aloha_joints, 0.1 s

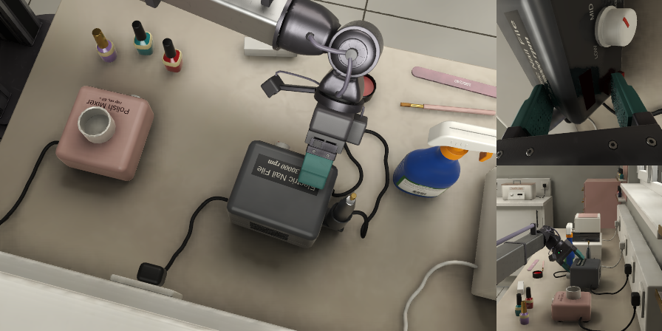R joints 11 228 173 -46 -86 -4, 823 -286 83, -6 -72 -69, 6 69 -72, 70. Torso joints 518. Camera 797 -535 818, -9 29 -95, 97 25 -2
[0.195, 0.228, 0.173, -0.806, -1.496, -0.075, 0.74, 0.518]

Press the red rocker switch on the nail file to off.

[0.200, 0.229, 0.174, -0.786, -1.493, -0.080, 0.71, 0.517]
